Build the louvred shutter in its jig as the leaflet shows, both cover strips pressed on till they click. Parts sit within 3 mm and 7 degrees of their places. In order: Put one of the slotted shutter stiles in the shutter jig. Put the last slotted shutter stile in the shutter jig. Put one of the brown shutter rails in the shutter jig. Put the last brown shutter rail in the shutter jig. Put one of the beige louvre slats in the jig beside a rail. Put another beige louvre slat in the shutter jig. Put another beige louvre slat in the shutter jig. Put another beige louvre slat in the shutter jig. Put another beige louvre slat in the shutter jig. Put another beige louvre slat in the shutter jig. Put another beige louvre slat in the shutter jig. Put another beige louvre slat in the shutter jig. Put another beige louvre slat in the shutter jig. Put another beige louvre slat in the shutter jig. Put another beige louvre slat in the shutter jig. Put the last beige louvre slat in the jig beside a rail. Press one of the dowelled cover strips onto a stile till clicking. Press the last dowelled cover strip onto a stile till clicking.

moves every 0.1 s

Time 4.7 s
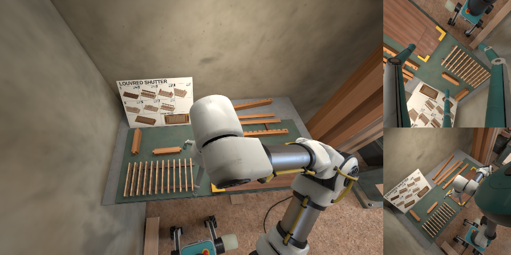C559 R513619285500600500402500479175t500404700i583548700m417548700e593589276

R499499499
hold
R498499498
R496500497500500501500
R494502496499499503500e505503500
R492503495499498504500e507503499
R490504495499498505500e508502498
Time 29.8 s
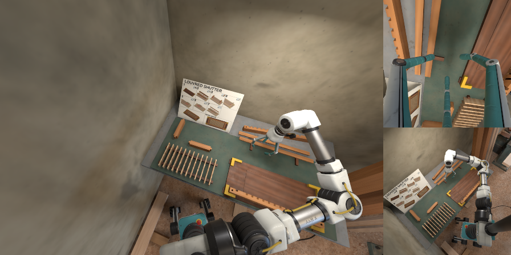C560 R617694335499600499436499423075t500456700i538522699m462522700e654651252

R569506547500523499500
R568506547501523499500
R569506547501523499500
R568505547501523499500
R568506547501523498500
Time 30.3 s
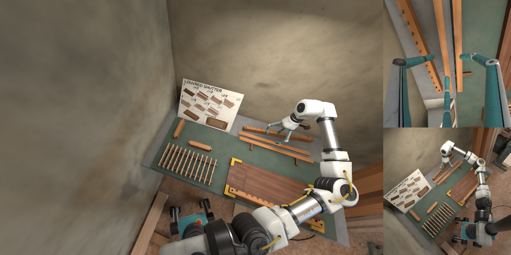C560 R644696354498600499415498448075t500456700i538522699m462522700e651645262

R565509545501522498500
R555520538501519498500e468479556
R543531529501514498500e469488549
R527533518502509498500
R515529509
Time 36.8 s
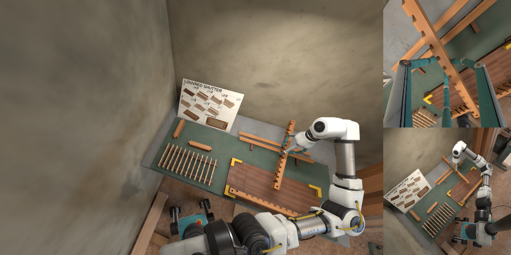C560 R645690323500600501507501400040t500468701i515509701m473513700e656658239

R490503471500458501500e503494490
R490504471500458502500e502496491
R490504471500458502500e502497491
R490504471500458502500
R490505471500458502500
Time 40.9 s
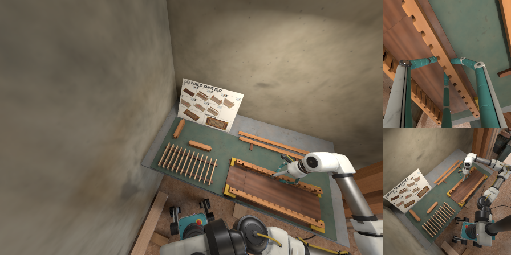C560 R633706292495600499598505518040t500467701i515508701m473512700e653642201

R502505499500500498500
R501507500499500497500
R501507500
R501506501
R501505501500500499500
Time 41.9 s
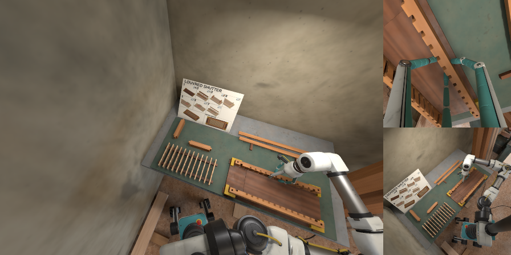C560 R633710293498600498598502518040t500467701i515508701m473512700e654641202

hold
Rt500502499i496498498m502502499
Rt500501500i498499500m501501500
Rt500500501i499500500m500500501
R502502500t500499500i500500501m499501500e505504519
R502498500t500498500i501500500m499501500
R502490500t500497500i501501500m498502500
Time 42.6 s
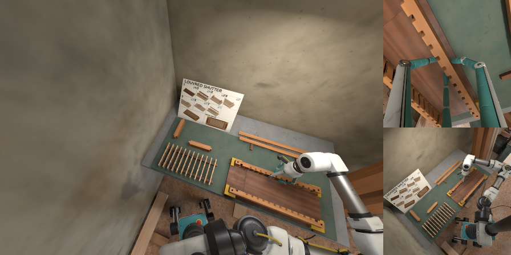C560 R633711292498600498598502518044t500466701i517509702m472512700e654642202

R500481500500501500500t500496500i502501499m497502500
R489474504500506500500t500492499i510506498m494506499
R475473510500513500500t500488498i518510498m491508499
R456480519500523500500t500493499i516510499m495506499e511502559
R442489525499532500500t500499500m499502500e512506574
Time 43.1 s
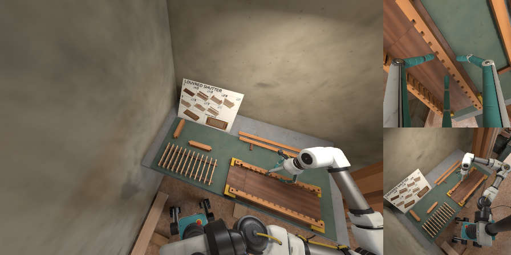C560 R626701296498600499600502506072t500453699i533519700m463520700e655642208

R432496529500537500500t500504500i503502500e509509588
R428499530500539500500t500505500e504513598
R427500530500540500500
R427500530500540500500
R427500530500540500500
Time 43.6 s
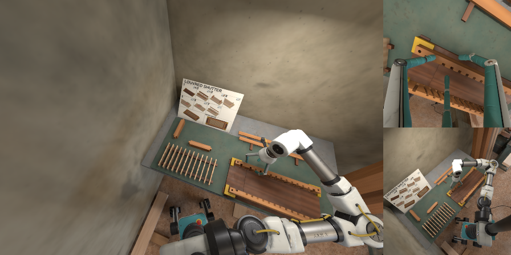C560 R596700308499600499589501454069t500459700i536520700m464520700e657645238

R427500531500540500500
R427499531501541500500
R427499531501541500500
R426499531501541500500e442518604
R426499530500540500500e434510597
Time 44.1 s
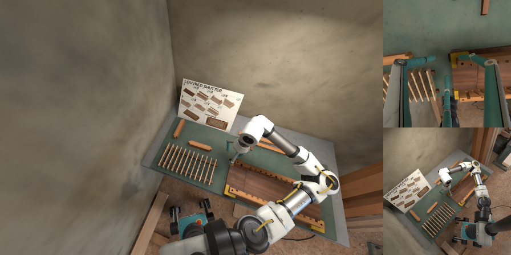C560 R566699322499600500549500413069t500459700i536520700m464520700e645653276

R426499530500540500500e431498587
R426499530501540500500e429487577
R427499531501540500500e425482569
R429500530501539500500e423480561
R437508527501535500500e429484550
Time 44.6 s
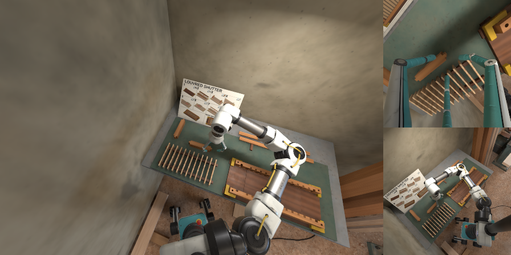C560 R535698334500600500495500400069t500459700i536520700m464520700e621649303

R449518522501529500500e438492539
R467524514501520500500
R484525507
R495519502
R500512500
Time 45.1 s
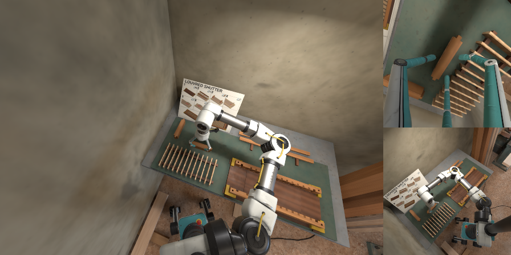C560 R522706341501600500468500405069t500459700i536520700m464520700e610648311

R501506499
hold
R502502499
hold
hold
hold
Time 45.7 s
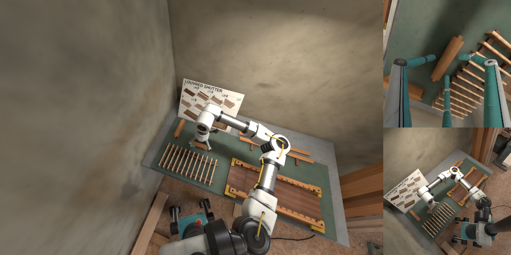C560 R521708341501600500468501405069t500459700i536520700m464520700e610649311

R501507499
R501514498500500501500
R501521498
R501523498
R501522499
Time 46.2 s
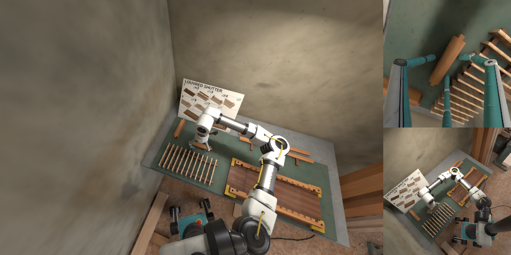C560 R521714341500600500468500405069t500459700i536520700m464520700e610651310

R501519499
R501513499
hold
hold
hold
Rt500514500i489494500m511494500
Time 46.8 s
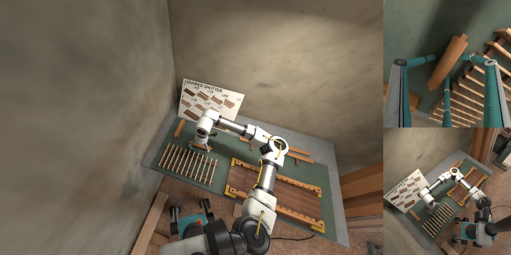C560 R521718341500600500468500405069t500459700i536520700m464520700e610653310

Rt500515500i486492500m514492500
Rt500515500i486492500m514492500
Rt500508500i492495500m508496500
Rt500509500i495497500m506497500
Rt500512499i494495499m507495499
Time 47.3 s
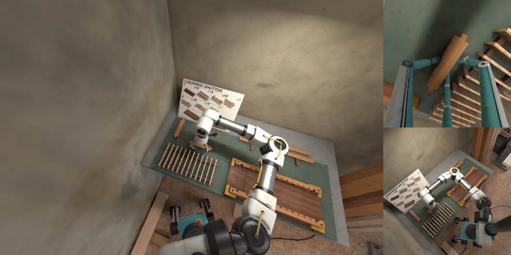C560 R521718341500600500468500405038t500474701i521514700m479513700e610653310

Rt500515497i492493498m508493498
Rt500517495i491490496m508490496
Rt500517494i491487495m508488495
Ri491485495m507485495
hold
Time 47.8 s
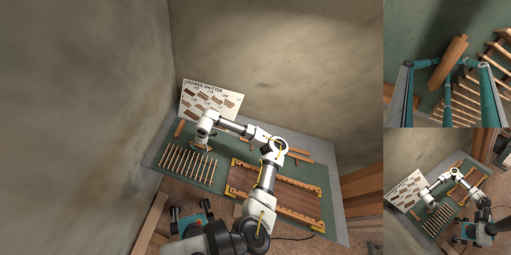C560 R521718340500600500468500405034t500475700i518513699m481513699e610653310

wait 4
R501499499
hold
hold
R501490499
R502478499
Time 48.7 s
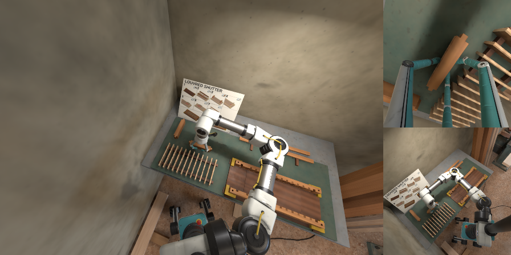C560 R521717340500600500468500405034t500475700i518512699m481512699e610653310

R502462499
R506452497
R519451489499495500500
R536457480499491501500
R555471470499485501500
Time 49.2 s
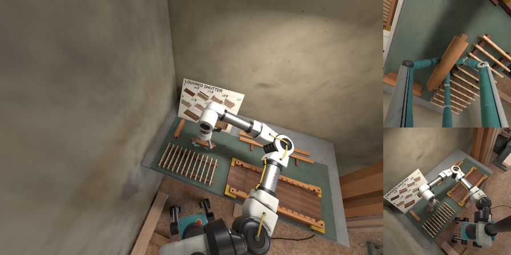C560 R526700338500600500472500404034t500475700i518512699m481512699e614647308

R567485463499482501500e543498469
R574494459499480501500e548501460
R576498458499479501500
R576499457499479500500
R576500457499479500500
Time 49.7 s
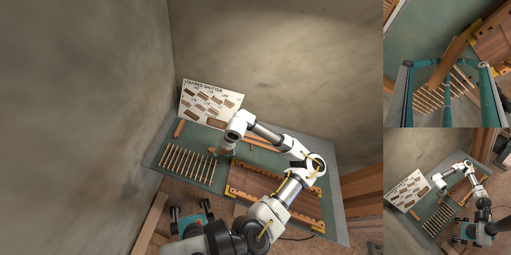C560 R554695322498600499499499400033t500475700i518512699m481512699e639647285

R576500457499479500500
R576500457499479500500
R577499457499478500500
R577499458499478500500
R577499458499478501500
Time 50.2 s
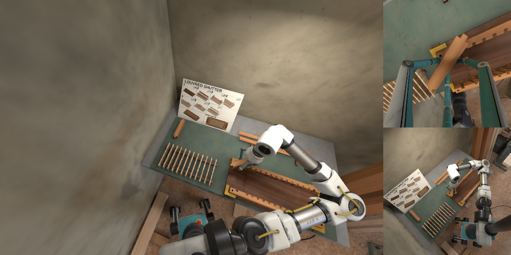C560 R584695305498600498529499404033t500475700i518512699m481512699e656649247

R576500458499479501500e509504429
R576501457499479501500e502496429
R576501457499478500500e495482430
R577501457499478500500e488464429
R577499457499478500500e481454435
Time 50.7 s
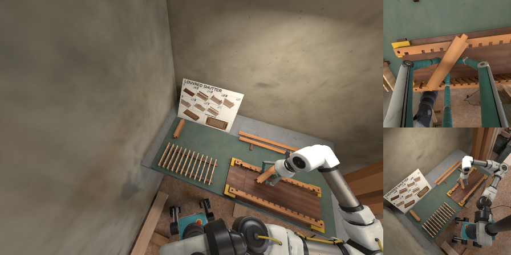C560 R614695288497600497556499417033t500475700i518512699m481512699e655645207

R577498458500478500500e480465446
R577498458500478500500
R577499458500478500500
R577500457499478500500
R576500457499478500500e490500481
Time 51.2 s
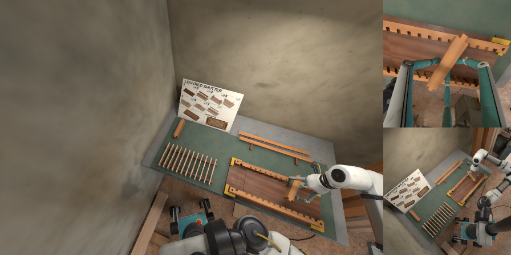C560 R645695271497600495579500438033t500475700i518512699m481512699e645638183

R575500458499479500500e493501488
R570502461500480500500e496501493
R563504465499482500500e498499497
R546510474499487499500
R529515484499492499500
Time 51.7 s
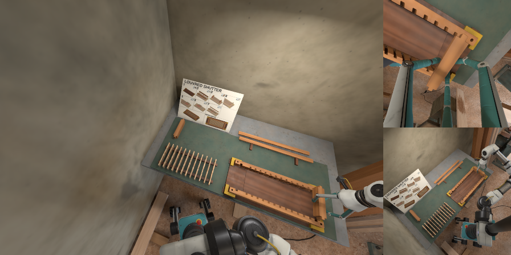C560 R672695255497600494592500461033t500475700i518512699m481512699e641640176

R514515493500496499500
R506511497
R503506498
R502504499
hold
